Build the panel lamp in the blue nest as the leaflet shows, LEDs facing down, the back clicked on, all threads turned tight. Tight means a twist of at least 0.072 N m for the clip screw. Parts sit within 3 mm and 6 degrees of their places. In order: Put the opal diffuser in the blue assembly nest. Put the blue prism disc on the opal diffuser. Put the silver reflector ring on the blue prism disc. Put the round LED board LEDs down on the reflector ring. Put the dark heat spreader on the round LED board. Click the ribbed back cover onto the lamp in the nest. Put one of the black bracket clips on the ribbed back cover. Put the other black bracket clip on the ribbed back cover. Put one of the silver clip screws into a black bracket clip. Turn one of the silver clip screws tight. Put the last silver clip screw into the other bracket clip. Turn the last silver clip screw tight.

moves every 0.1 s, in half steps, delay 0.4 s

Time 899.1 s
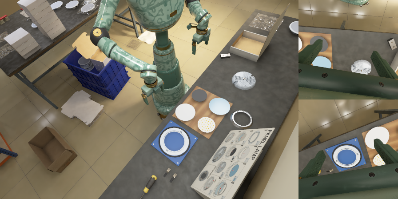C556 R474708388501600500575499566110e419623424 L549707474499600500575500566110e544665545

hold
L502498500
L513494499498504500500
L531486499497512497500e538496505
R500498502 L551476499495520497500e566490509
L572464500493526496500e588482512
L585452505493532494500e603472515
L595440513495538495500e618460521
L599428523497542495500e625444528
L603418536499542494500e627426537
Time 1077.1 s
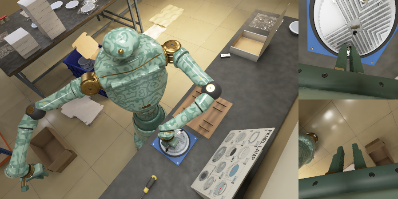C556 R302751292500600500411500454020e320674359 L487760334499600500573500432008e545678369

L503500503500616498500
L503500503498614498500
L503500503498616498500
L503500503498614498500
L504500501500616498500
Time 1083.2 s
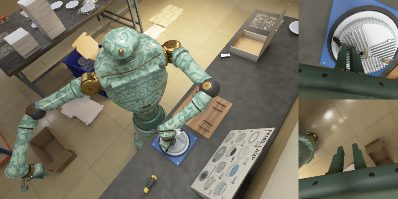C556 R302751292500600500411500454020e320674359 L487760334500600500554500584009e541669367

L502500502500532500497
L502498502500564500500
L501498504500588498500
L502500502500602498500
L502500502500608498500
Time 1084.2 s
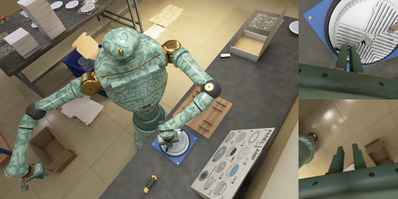C556 R302751292500600500411500454020e320674359 L487760334499600499600501507008e544674368

L502500502500610498500
L502500502500608498500
L502500502498608498500
L502500502498608498500
L502500502500608498500
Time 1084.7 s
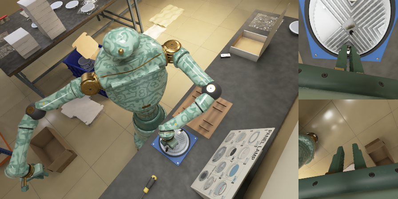C556 R302751292500600500411500454020e320674359 L487760334499600500549501413008e546680370

L501500504500608498500
L501500504500610498500
L501500504500608498500
L502500502500608498500
L502500502500608498500
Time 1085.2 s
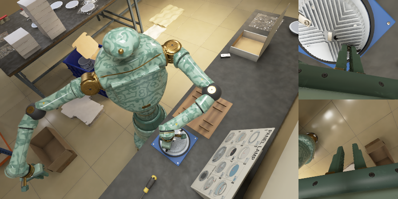C556 R302751292500600500411500454020e320674359 L487760334499600500460500408008e546684371

L501500504500608498500
L501500504500610498500
L501500504500608500500
L503500503500608500500
L503500503500610498500
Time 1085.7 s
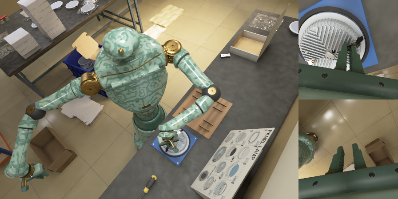C556 R302751292500600500411500454020e320674359 L487761334500600500401500487008e547688373

L501500504500606498500
L501500504500594498500
L501500504500576498500
L502500502500544498500
hold
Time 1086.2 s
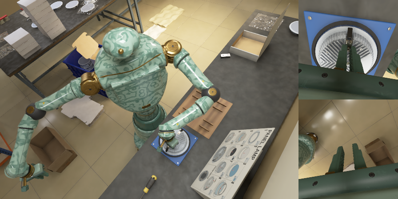C556 R302751292500600500411500454020e320674359 L487761334499600500446500584008e547693374

hold
hold
L503500505500500500506
hold
hold
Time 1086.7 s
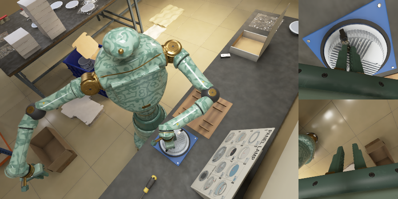C556 R302751292500600500411500454020e320674359 L487761334500600500480500598008e547694375

hold
L498498500502482500500
L498498500502452500500
L500500500500422500500
L500500500498404500500
L500498500500396502500
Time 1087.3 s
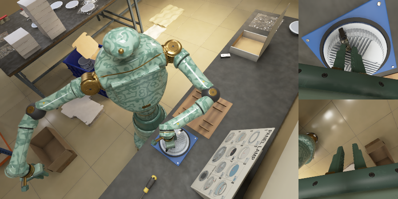C556 R303751292500600500411500454020e320674359 L488761335500600500480500598014e547694375

L500498500500392502500
L502498500500390500500
L500500502500390500500
L500500502500392502500
L500498500500392502500
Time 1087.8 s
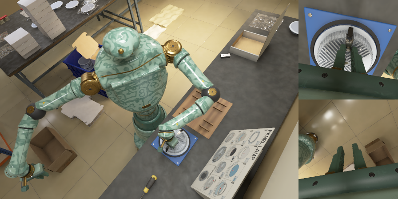C556 R302751292500600500411500454020e320673359 L487761335500600500420500560014e547692374

L500498500500392502500
L500500500500392500500
L500500502500392500500
L500498502500392502500e497478493
L500498502500392502500
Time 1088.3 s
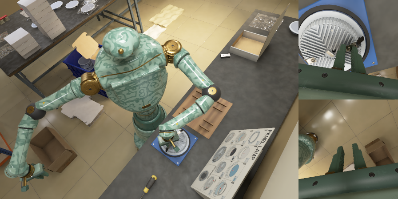C556 R302751292500600500411500454020e320674359 L488761335500600500407500462014e547688373

L500498500502392502500
L500498500502392502500
L500500502500392500500
L500500500500390500500
L500498500500392502500
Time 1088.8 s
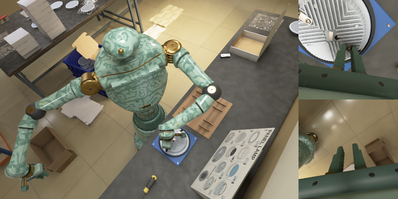C556 R302751292500600500411500454020e320673359 L488761335500600500483500401014e546683371

L500498500500392502500
L502500502500392502500
L500500502500392502500
L500498502502392502500
L500498500502392502500
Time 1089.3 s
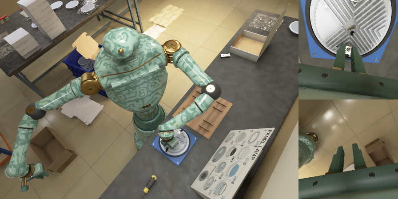C556 R302751292500600500411500454020e320674359 L488761335500600500582500443014e545678369

L500498500500392500500
L500500502500400500500e488476491
L500498502500412502500
L500498500500440502500
L502498500500472500500
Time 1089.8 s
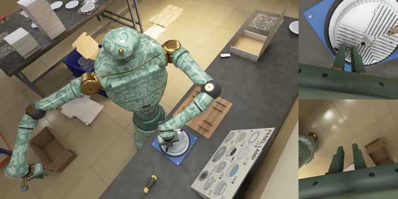C556 R302751292500600500411500454020e320674359 L487761335499600500595500532014e544674368

hold
hold
hold
hold
L500500500500500500495
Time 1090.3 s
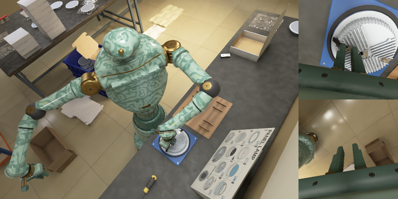C556 R302751292500600500411500454020e320673359 L488761335500600500555500584014e542669367

hold
L502500502500502500497
hold
L499500504500506500500
L499500504500532500497
L502500502500562500500
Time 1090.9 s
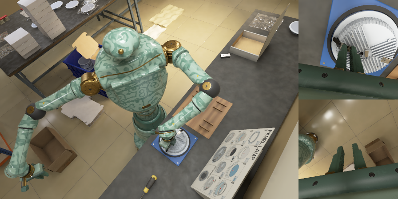C556 R302751292500600500411500454020e320674359 L488761334500600500555500583008e542670367

L502500502500586498500
L502500502500602498500
L502500502500608498500
L502500502500608498500
L502500502500608498500
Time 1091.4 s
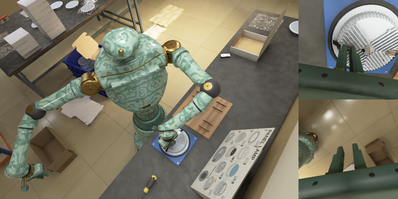C556 R302751292500600500411500454020e320674359 L487761334500600500579501561008e542671367

L502500502500608498500
L502500502500610498500
L502500502500610498500
L502500502500608498500
L502500502500608498500
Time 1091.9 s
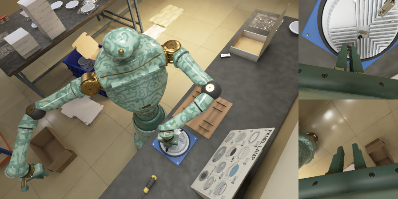C556 R302751292500600500411500454020e320674359 L487761334500600500590500456008e545677369

L502500502500608498500
L502500502500608498500
L501500504498608498500
L501500504498608498500
L502500502500608498500
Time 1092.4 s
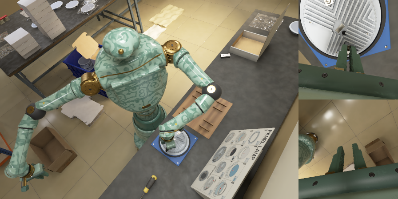C556 R302751292500600500411500454020e320674359 L487761334499600500508500400008e546682371

L502500502500608498500
L501500504500608498500
L501500504500608498500
L501500504500608498500
L501500504500608498500
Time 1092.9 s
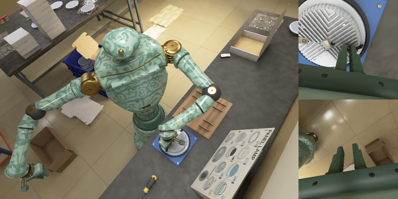C556 R302751292500600500411500454020e320674359 L487761334500600500426500433008e547686372

L501500504500608498500
L503500503500608498500
L503500503500608498500
L503498505500606498500
L501498504500594498500
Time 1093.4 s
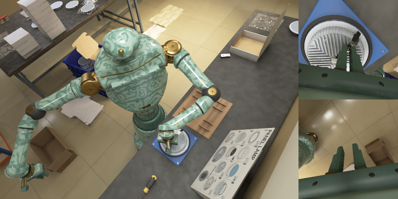C556 R302751292500600500411500454020e320673359 L487761334499600500404500529008e547690373

L501500504500578498500
L502500502500544498500
hold
hold
hold
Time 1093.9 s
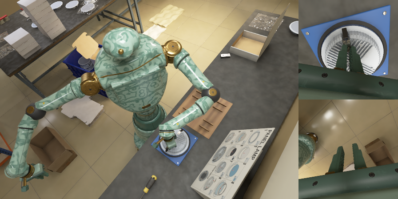C556 R302751292500600500411500454020e320673359 L487760334499600499468500595008e547694375

L501500504502500500506
hold
hold
hold
L500500500500482500500
L500500500500452500500
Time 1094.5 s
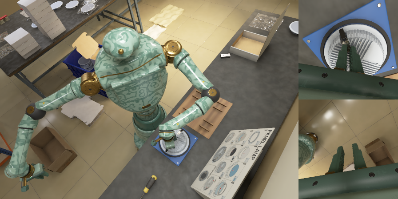C556 R302751292500600500411500454020e320673359 L487761334499600500481500598014e547694375

L500498500500424500500
L500498500500404500500
L500498500500396500500
L500500502500392502500
L500498500500392502500
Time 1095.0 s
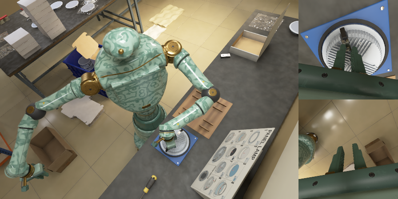C556 R302751292500600500411500454020e320674359 L488761335499600500464500593014e547694375

L502498500500392500500
L500498502500390500500
L500500502500392502500
L500500502500392502500
L502498500500392500500
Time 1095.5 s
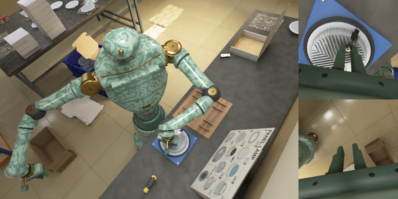C556 R302751292500600500411500454020e320673359 L488761335499600500401499514014e547689373

L500498500500394500500
L500500500500392502500
L500500500500392502500
L500498502502390502500e495478493
L500498502502392502500
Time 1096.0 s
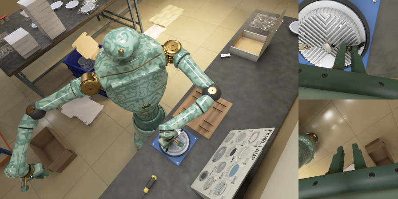C556 R302751292500600500411500454020e320673359 L488761335500600500429500430014e547686372

L500498500500392500500
L500500500500394500500
L500500502500392502500
L500498502500392502500
L500498500500392502500
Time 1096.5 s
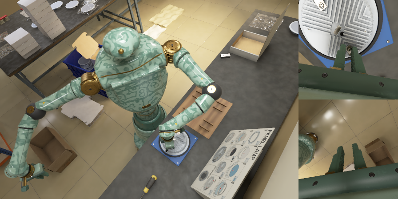C556 R302751292500600500411500454020e320674359 L488761335500600500533500406014e546680370

L500500500500392502500
L500498500500392502500
L500498502502392502500
L500498502502392502500
L500500500500398500500
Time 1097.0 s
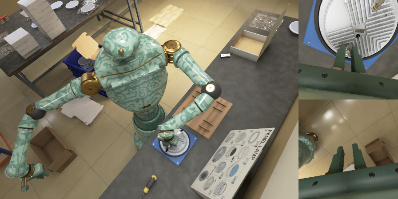C556 R302751292500600500411500454020e320674359 L488761335500600500595500469014e545677369

L500500500500412500500
L500500502500438502500
L500498502500472502500
hold
hold
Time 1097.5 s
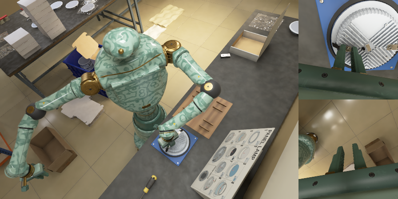C556 R302751292500600500411500454020e320673359 L488761335500600500577500563014e543672368

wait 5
L500500500500500500495
hold
L500498500500500500495
L500498502500500500497
hold
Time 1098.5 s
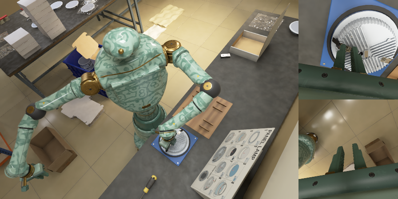C556 R302751292500600500411500454020e320674359 L487761335499600500556500583014e542671367

hold
L500500502500518500500
L502500502500548498500
L502498502500576498500
L502498502500596498500
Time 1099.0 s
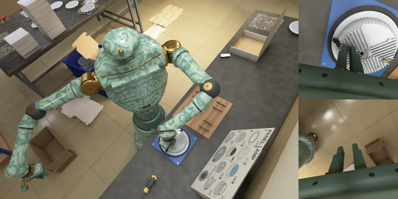C556 R302751292500600500411500454020e320674359 L487761334499600500556500583008e542671367

L500500502500604500500
L500500500500606500500
L502500500500608498500
L500500500498608498500
L500500502498608498500
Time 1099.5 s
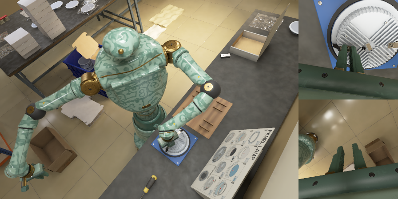C556 R302751292500600500411500454020e320674359 L487761335500600500590500543008e543673368

L500500502500608498500
L500500502500608498500
L500500500500608498500
L500500500500608498500
L500500502500608500500
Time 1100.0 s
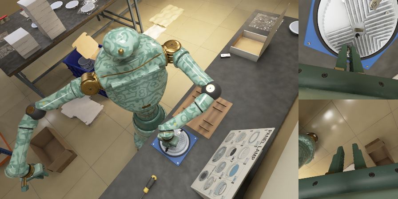C556 R302751292500600500411500454020e320674359 L487761335500600500578500438008e545680370

L500500502500608500500
L502500502500610498500
L502500502500608498500
L502500502500608498500
L502500502500608498500
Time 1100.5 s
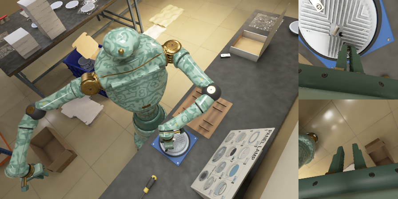C556 R302751292500600500411500454020e320674359 L487761334500600500499500400008e546683371

L501500504500608498500
L501500504500608500500
L501500504500608498500
L501500504500608498500
L501500504500608498500
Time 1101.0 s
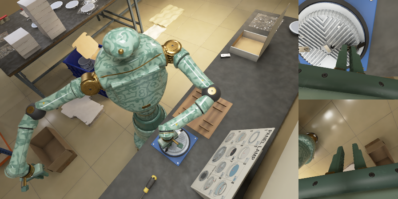C556 R302751292500600500411500454020e320674359 L487761334500600500409500459008e546688373

L501500504500610498500
L501500504500608498500
L503500505502600498500
L503500505502586498500
L501500504500562498500
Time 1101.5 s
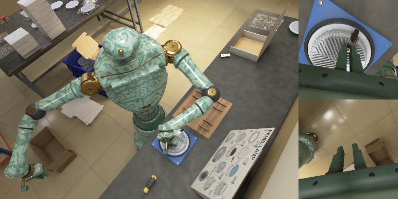C556 R302751292500600500411500454020e320674359 L487761334500600499412500547008e547692374

L501500504500528498500
hold
L502500502502500500500
hold
hold
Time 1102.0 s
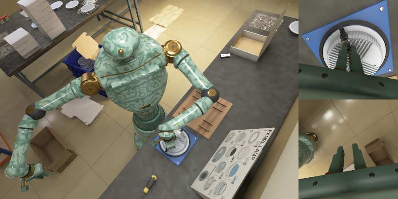C556 R302751292500600500411500454020e320674359 L487761334500600499476501597008e547695375

L501500504500498500506
hold
hold
hold
L500500500500484500500
